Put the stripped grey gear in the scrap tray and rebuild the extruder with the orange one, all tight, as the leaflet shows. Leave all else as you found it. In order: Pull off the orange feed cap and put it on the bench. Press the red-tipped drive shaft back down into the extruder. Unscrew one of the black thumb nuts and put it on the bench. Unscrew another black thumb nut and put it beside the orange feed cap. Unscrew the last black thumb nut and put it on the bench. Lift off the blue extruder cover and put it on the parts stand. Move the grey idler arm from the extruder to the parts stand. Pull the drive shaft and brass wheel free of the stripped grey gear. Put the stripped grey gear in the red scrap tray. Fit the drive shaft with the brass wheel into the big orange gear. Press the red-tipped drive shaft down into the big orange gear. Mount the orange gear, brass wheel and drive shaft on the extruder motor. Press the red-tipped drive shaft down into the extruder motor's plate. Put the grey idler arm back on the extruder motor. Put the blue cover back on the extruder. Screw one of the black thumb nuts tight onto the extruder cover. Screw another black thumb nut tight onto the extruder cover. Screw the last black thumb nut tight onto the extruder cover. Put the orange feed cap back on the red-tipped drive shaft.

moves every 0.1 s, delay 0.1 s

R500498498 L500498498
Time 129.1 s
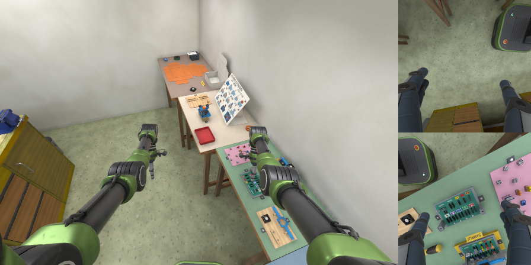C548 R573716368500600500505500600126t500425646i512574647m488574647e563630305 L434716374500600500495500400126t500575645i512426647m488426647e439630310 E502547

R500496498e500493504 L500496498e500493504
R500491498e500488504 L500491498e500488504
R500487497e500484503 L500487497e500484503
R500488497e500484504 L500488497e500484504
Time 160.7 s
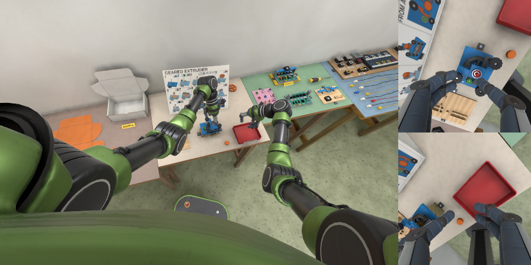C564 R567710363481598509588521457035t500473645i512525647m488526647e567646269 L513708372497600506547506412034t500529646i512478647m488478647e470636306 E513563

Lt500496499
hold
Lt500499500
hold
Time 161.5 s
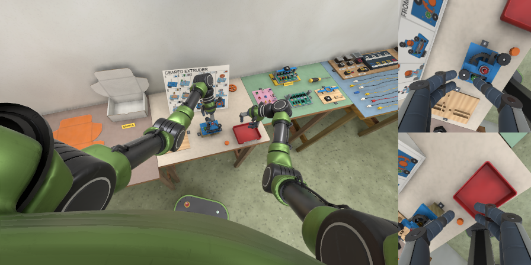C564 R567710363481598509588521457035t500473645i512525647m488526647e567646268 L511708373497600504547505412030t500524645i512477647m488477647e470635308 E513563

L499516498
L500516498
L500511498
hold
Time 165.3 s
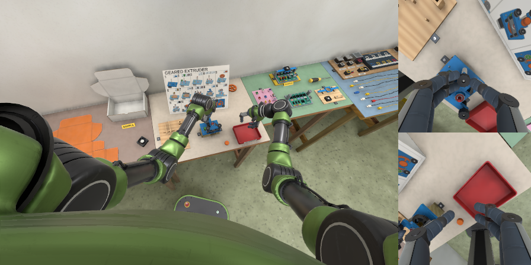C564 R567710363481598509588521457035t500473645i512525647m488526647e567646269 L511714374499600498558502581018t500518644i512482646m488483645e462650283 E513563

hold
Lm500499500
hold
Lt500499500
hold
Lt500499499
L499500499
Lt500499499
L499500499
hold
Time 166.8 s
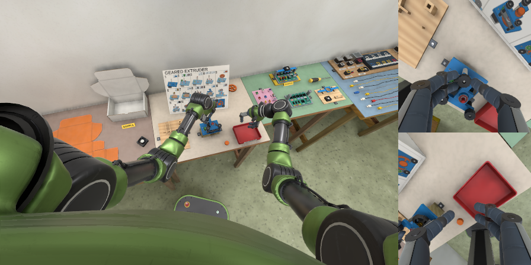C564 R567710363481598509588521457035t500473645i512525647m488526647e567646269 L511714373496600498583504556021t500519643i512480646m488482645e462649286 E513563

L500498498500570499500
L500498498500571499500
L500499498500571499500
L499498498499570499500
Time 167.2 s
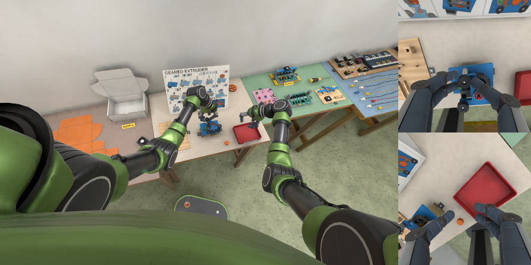C564 R567710363481598509588521456035t500473645i512525647m488526647e567646268 L511714373496600501599504490021t500519644i512480646m488482645e463646293 E513563

L499498498499570499500
L499498499499570499500
L499498498499571500500t500499500
L499498498499571500500
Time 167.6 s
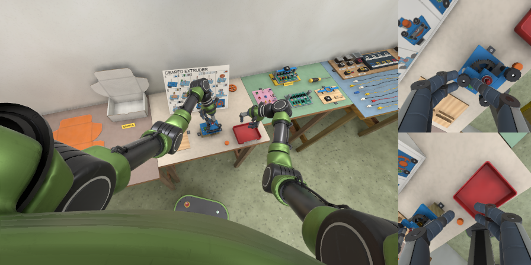C564 R567710363481598509588521457035t500473645i512525647m488526647e567646268 L511714373498600503554503416020t500518644i512480646m488482645e470634309 E513563

L498498498499570500500
L498497498499570500500
L498497498500570500500
L498497497500571500500
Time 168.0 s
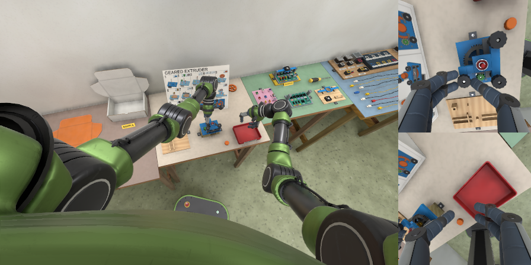C564 R567710363481598509588521457035t500473645i512525647m488526647e567646268 L510714373501600503477503403021t500519644i512480646m488482645e478623317 E513563

L498498498500571501500
L498498498500571501500
L498498499500570501500t500499499
L498498499500570501500
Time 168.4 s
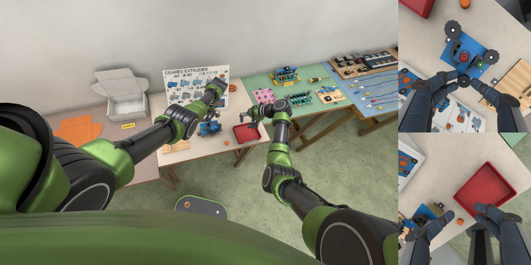C564 R567710363481598509588521457035t500473645i512525647m488526647e567646268 L510714373503600502419503441021t500519644i512480646m488482645e482624314 E513563

L498498499500570501500
L498499499500570501500
L499499499501571501500
L499499499501571501500
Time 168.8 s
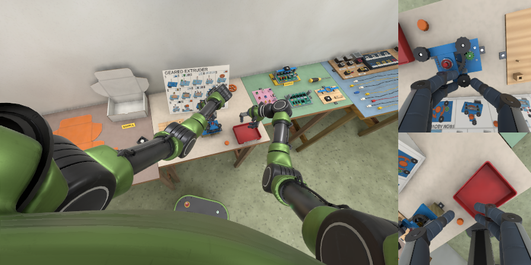C564 R567710363481598509588521457035t500473645i512526647m488526647e567646269 L510714374503600499404503526021t500519643i512480646m488482645e478638299 E513563

L499499499501571501500
L499499499501570501500
L500500499501570500500t500498500
L500500499500570500500
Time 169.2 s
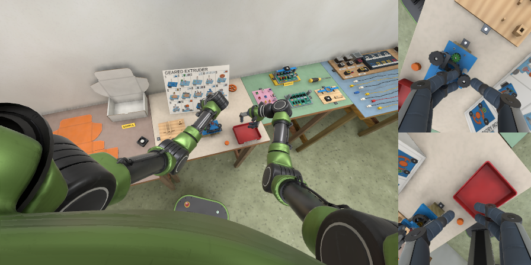C564 R567710363481598509588521457035t500473645i512525647m488526647e567646269 L510714374501600497444503583021t500519643i512480646m488482645e472645290 E513563

L500500499501569500500
L500501499501567500500t500503502i500501501m500500501
L501501500501551499500t500504502i500503501m500502501
L500500500501531499500t500503501i500501500m500499501
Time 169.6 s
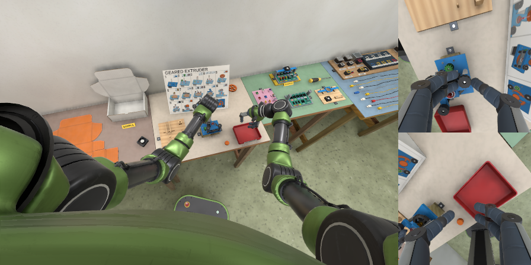C564 R567710363481598509588521457035t500473645i512525647m488526647e567646269 L511714373499600497518503598023t500521645i512480646m488482646e465650283 E513563

Lt500489496i500508497m500507497
L499500499t500474489i500518493m500518493
Lt500497501i500501501m500499501
Lt500495499i500505499m500506499
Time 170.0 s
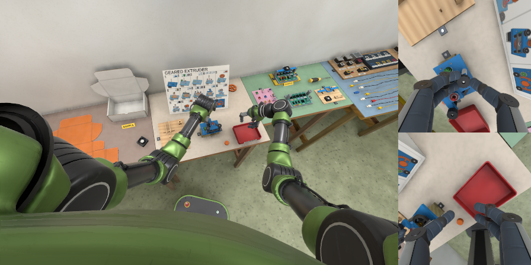C564 R567710363481598509588521457035t500473645i512525647m488526647e567646269 L511714374499600498536502593015t500516643i512485645m488484645e463650283 E513563

Lt500483492i500515494m500516494
Lt500476487i500521491m500522490
L499500498500492500500t500482491i500515494m500516493
L499500498500473500500t500483493m500516494
L499499498500453500500i500513495
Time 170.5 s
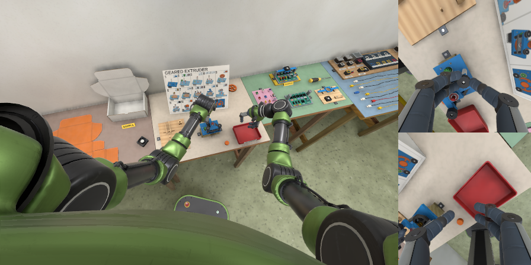C564 R567710363481598509588521457035t500473645i512525647m488526647e567646269 L511714374499600498532502595014t500517644i512487645m488485646e463650283 E513563

L499500498500438500500
L499500499500432500500t500483493i500512495m500515494
L499500499501429500500i500511496
L499499499501429501500t500484494m500514495
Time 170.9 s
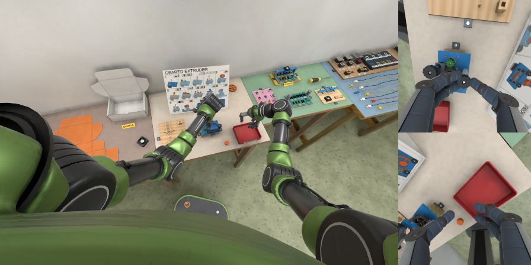C564 R567710363481598509588521457035t500473645i512525647m488526647e567646269 L510714374502600497457504590014t500517644i512487645m488485646e470647287 E513563

L499499498501429501500
L499499498500429501500
L499499498500429501500i500511496
L498499498500429501500t500485494
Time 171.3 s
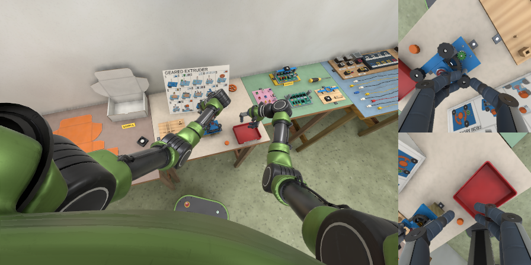C564 R567710364481598509588521457035t500473645i512525647m488526647e567646269 L510714374504600500405503532014t500517644i512487645m488485646e477639298 E513563

L498499498499429501500i500510496
L498499498499429500500m500513495
L498499498499429500500
L499499498499429500500
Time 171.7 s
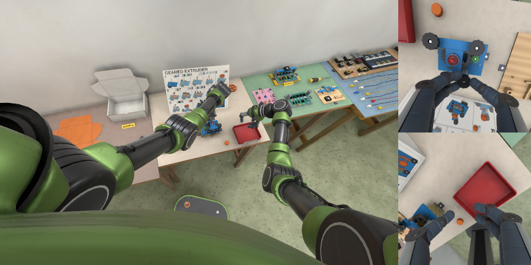C564 R567710364481598509588521457035t500473645i512525647m488526647e567646269 L510714373503600502407504463014t500517644i512487645m488485646e481630308 E513563

L499499497499428500500
L499499497499428500500
L499499497499428499500
L499499497499429499500
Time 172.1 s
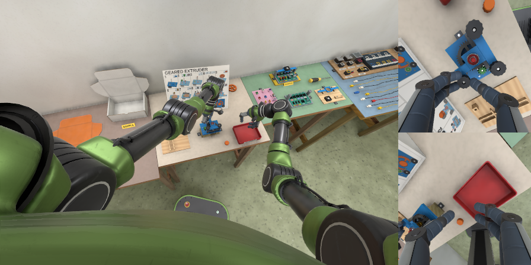C564 R567710363481598509588521457035t500473645i512525647m488526647e567646269 L511714373501600504462504408014t500517644i512487645m488485646e481621317 E513563

L499499497499429499500
L499499497499429499500
L499499498500429499500
L499500498500429498500
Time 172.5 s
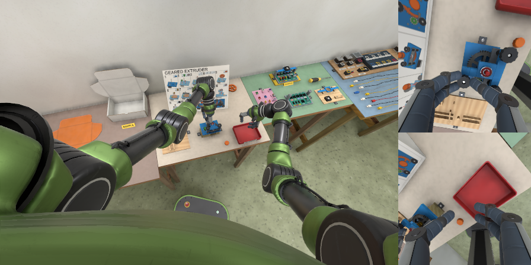C564 R567710363481598509588521457035t500473645i512525647m488526647e567646268 L511714373497600503549504413014t500517644i512486645m488485646e471633310 E513563

L499500498500429498500
L499500498500428498500
L499500498500428499500
L499500498500429499500
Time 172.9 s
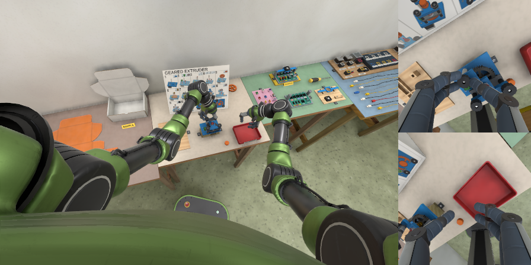C564 R567710363481598509588521457035t500473645i512525647m488526647e567646268 L511714374496600501597504475014t500517644i512486645m488485646e464643298 E513563

L499500498501429499500
L499500498501429499500
L499500498501430499500
L499500498502436499500t500489496i500508497m500510496
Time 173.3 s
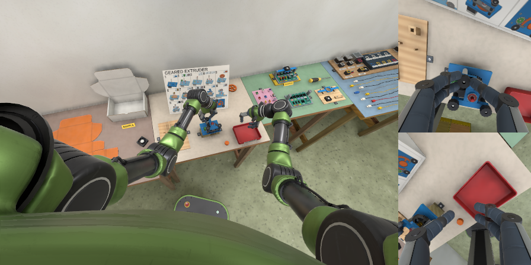C564 R567710363481598509588521457035t500473645i512525647m488526647e567646268 L511714374496600498585504552015t500517644i512486645m488485646e462649287 E513563

L500500499502455499500t500497499i500502499m500503499
L500500499502474499500t500501500i500499500m500499500
Lt500502500i500497500m500498500
Lt500502500i500497500m500497500
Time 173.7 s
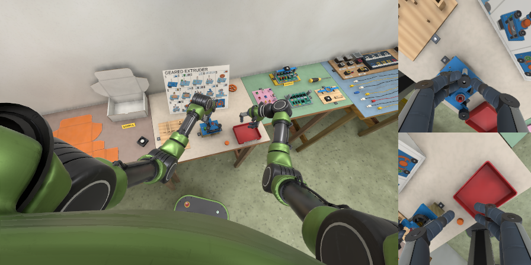C564 R567710363481598509588521457035t500473645i512526647m488526647e567646269 L511714374499600498558502582018t500520644i512485646m488483646e462650283 E513563

hold
hold
hold
L499499498500521500500
L499499498500543500500
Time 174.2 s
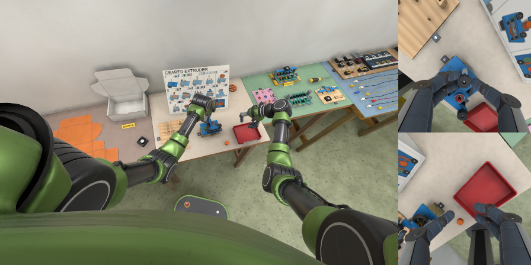C564 R567710363481598509588521457035t500473645i512525647m488526647e567646269 L511714374498600498558502582022t500521644i512483646m488481646e462650283 E513563

L500498498500561500500
L500498499500567500500
L501497499500570499500
L501498499500570499500
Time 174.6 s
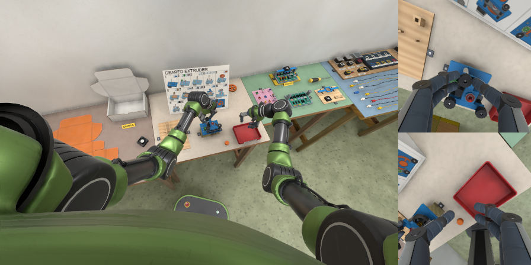C564 R567710363481598509588521457035t500473645i512525647m488526647e567646269 L511714373496600499595504530022t500521644i512483646m488481646e462648290 E513563

L500498499500571499500
L500498499500571499500
L500498499499571499500
L500498498499570500500t500498500
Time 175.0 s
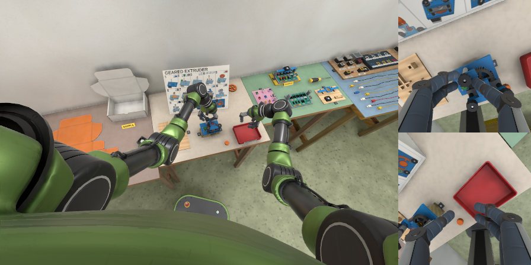C564 R567710363481598509588521457035t500473645i512525647m488526647e567646269 L511714373497600502588504452022t500521644i512482646m488481646e466640303 E513563

L499498498499570500500i500499500m500499500
L499498497499570500500t500500501i500497500m500498500
L498498498499570500500t500501500
L498498497499571500500t500501500
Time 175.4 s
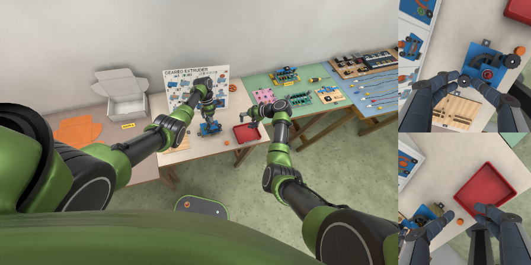C564 R567710363481598509588521456035t500473645i512525647m488526647e567646268 L511714373499600504536504407022t500520645i512482646m488480646e472631311 E513563

L498497498499571500500
L499497497499571501500
L499497498500570501500t500501500m500499500
L499498497500570501500t500501501i500499501
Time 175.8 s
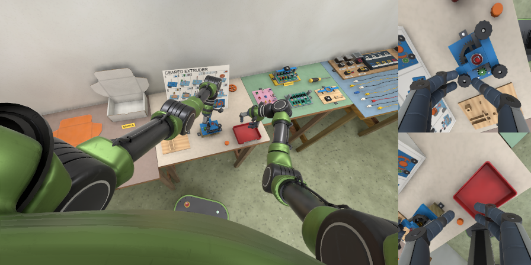C564 R567710363481598509588521457035t500473645i512525647m488526647e567646268 L510714373502600503458503409024t500521645i512480646m488479646e480621318 E513563

L498498498500570500500t500501501
L497498498500571501500t500501501i500499501
L497498498500571501500t500501500
L498499499500571501500
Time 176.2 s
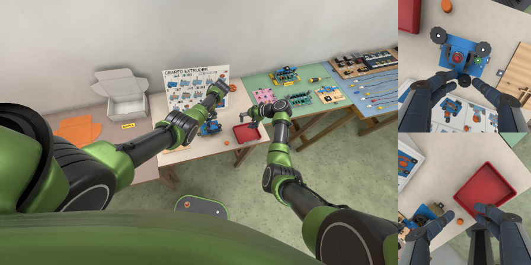C564 R567710363481598509588521457035t500473645i512525647m488526647e567646268 L510714373503600501406504467027t500522645i512479647m488479646e481629309 E513563

L499499499500570501500
L499499499501570501500
L499499499501570500500
L499499499501570500500
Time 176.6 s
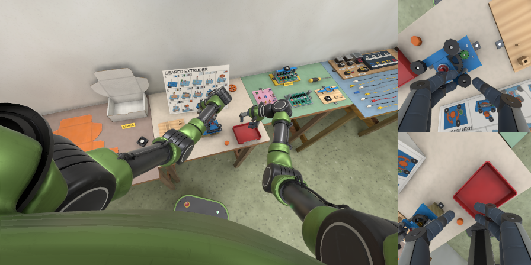C564 R567710363481598509588521457035t500473645i512525647m488526647e567646268 L510714374503600498416503554027t500523645i512478647m488478646e474643293 E513563

L499500499501570500500
L499500499501570500500
L499500500501569500500
L499500500501567500500t500498500i500503500m500501500
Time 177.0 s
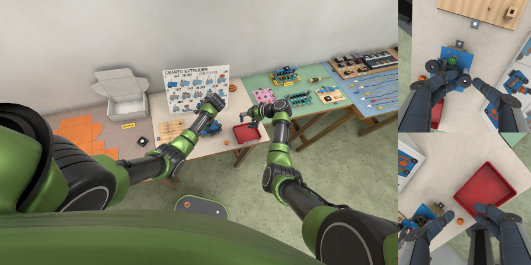C564 R567710363481598509588521457035t500473645i512526647m488526647e567646269 L511714373500600496480504598027t500523645i512478647m488478646e467649285 E513563

L499500501502551500500t500496500i500505500m500504500
L499500500502531499500t500496500i500505500
L499499500t500496500m500504500
Lt500498499i500502499m500501500
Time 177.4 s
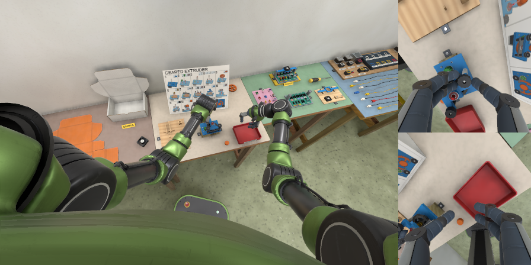C564 R567710363481598509588521457035t500473645i512525647m488526647e567646269 L511714374499600498534502594021t500520645i512483647m488482646e463650283 E513563

L499499499500501500500t500491496i500507497m500505498
Lt500484493i500513495m500511496
Lt500480491i500515494m500514494
Lt500479490i500517493m500516494
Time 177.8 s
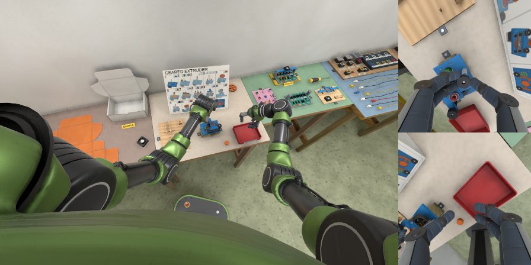C564 R567710363481598509588521457035t500473645i512526647m488526647e567646269 L511714374499600498536502593015t500517644i512485646m488484645e463650283 E513563

Lt500480491
hold
Lt500481492
Li500516494m500515494
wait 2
L499498498500479500500t500483493i500515494m500514495
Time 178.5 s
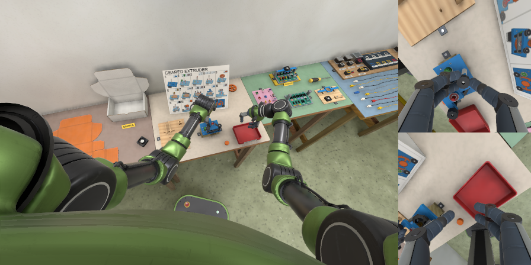C564 R567710363481598509588521457035t500473645i512525647m488526647e567646269 L511714374499600498536502593014t500516644i512485646m488484645e463650283 E513563

L499498498500458500500
L499499498500440500500t500484493i500513494m500513495
L498499499500433500500i500513495
L498499499501430500500m500512495
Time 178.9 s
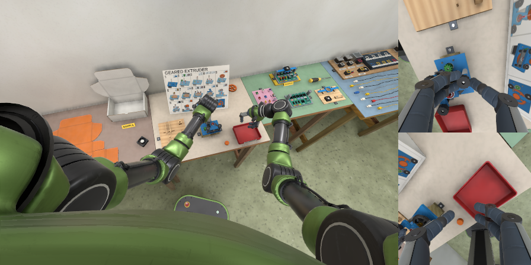C564 R567710363481598509588521457035t500473645i512526647m488526647e567646268 L511714373500600497491503600014t500516644i512486646m488484645e467649285 E513563

L498499499501429500500t500485494
L499499499501429501500
L499499499500429501500
L499498499500429501500
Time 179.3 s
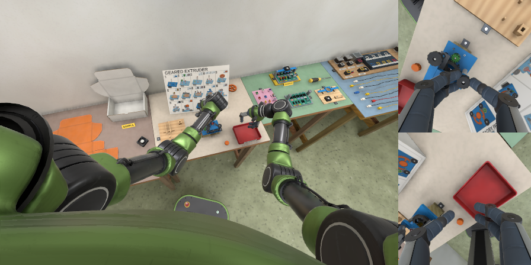C564 R567710363481598509588521457035t500473645i512525647m488526647e567646269 L510714373503600498422503563015t500516644i512486646m488484645e475642294 E513563

L499498498500429500500
L499498498500429500500
L499498498500430500500
L499498498499430501500
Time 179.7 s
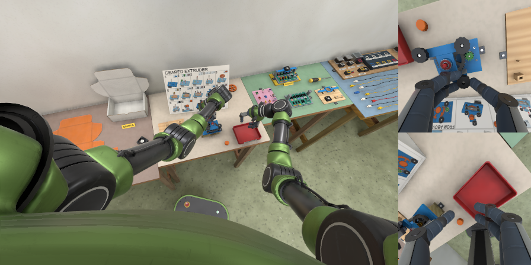C564 R567710363481598509588521457035t500473645i512525647m488526647e567646268 L510714373504600501401504487015t500516644i512485646m488484645e481631306 E513563

L499498498499430500500
L499498498499429500500
L499498498500429500500
L499498498500429500500
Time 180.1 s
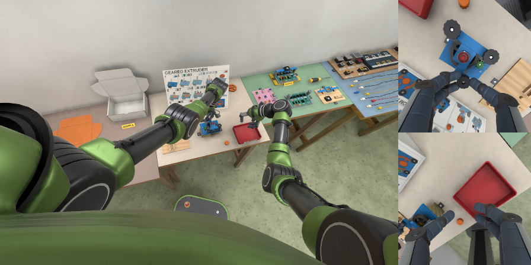C564 R567710363481598509588521457035t500473645i512525647m488526647e567646269 L510714373502600503432503427015t500516644i512485646m488484645e482622316 E513563

L499498498500429499500
L499498498500429499500
L499498498500429498500
L500498499500429498500
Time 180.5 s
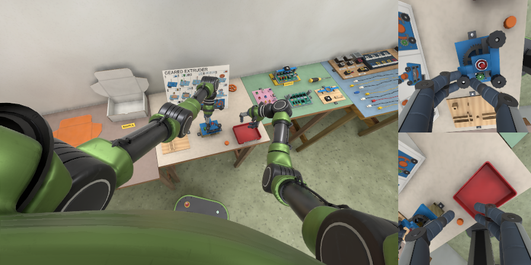C564 R567710363481598509588521457035t500473645i512525647m488526647e567646268 L510714373499600503505503400015t500516644i512485646m488484645e476626315 E513563

L499498499501429498500
L499498499501429499500
L499498499501429499500
L500499499501429499500
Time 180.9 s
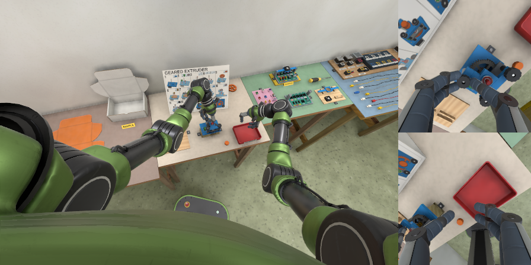C564 R567710363481598509588521457035t500473645i512525647m488526647e567646268 L511714373496600501581504442015t500516644i512485646m488484645e466640301 E513563

L500499500501428499500
L499499500501428499500
L499499500502429499500
L499499500502430499500
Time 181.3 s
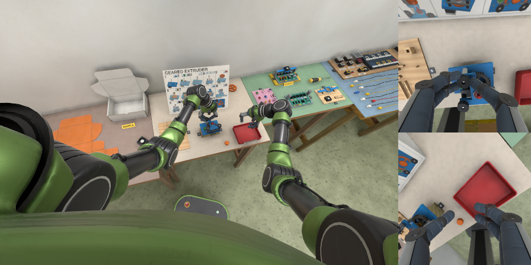C564 R567710363481598509588521457035t500473645i512525647m488526647e567646268 L511714373496600498598504519015t500517644i512485646m488484645e462648290 E513563

L499499500503432499500t500488496i500511496m500510497
L499499500503448499500t500495499i500505499m500504499
L499499499503469499500t500501500i500499500m500499500
Lt500501500i500498500m500498500
